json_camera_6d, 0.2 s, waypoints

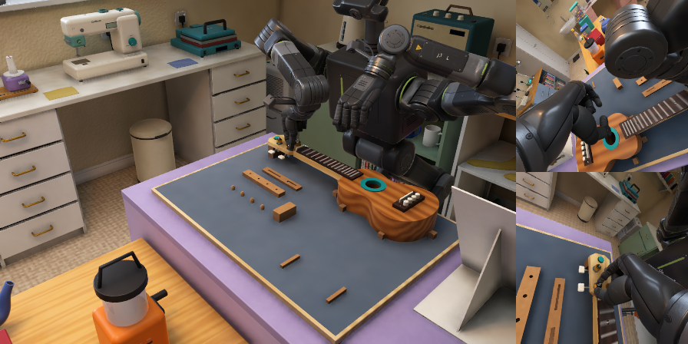R 90 -81 1314, 0 86 51, -25 -49 83, 2, tips 15 34 124, 16 57 126, 7 45 63, -10 42 56, -22 42 51. L 220 -98 1112, 0 86 51, 77 -33 55, 10, tips 17 -29 106, 17 -65 108, 6 -43 74, -10 -40 66, -21 -39 59. Base. Camera 686, -1 -86 -51
{"right": {"position": [0.090, -0.081, 1.314], "rotation": [-0.969, 0.124, -0.212, -0.246, -0.495, 0.833], "gripper": 0.002, "thumb": [0.015, 0.034, 0.124], "index": [0.016, 0.057, 0.126], "middle": [0.007, 0.045, 0.063], "ring": [-0.010, 0.042, 0.056], "little": [-0.022, 0.042, 0.051]}, "left": {"position": [0.220, -0.098, 1.112], "rotation": [-0.643, -0.388, 0.660, 0.765, -0.330, 0.553], "gripper": 0.010, "thumb": [0.017, -0.029, 0.106], "index": [0.017, -0.065, 0.108], "middle": [0.006, -0.043, 0.074], "ring": [-0.010, -0.040, 0.066], "little": [-0.021, -0.039, 0.059]}, "base": [0.000, 0.000, 0.000]}

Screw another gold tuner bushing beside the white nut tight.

{"right": {"position": [0.090, -0.080, 1.314], "rotation": [-0.997, -0.033, 0.068, 0.075, -0.506, 0.859], "gripper": 0.000, "thumb": [0.016, 0.047, 0.119], "index": [0.018, 0.045, 0.120], "middle": [0.007, 0.044, 0.063], "ring": [-0.010, 0.042, 0.056], "little": [-0.021, 0.041, 0.051]}, "left": {"position": [0.220, -0.097, 1.112], "rotation": [-0.633, -0.390, 0.669, 0.774, -0.326, 0.542], "gripper": 0.011, "thumb": [0.017, -0.029, 0.106], "index": [0.017, -0.065, 0.108], "middle": [0.006, -0.044, 0.074], "ring": [-0.010, -0.040, 0.066], "little": [-0.022, -0.039, 0.059]}, "base": [0.000, 0.000, 0.000]}
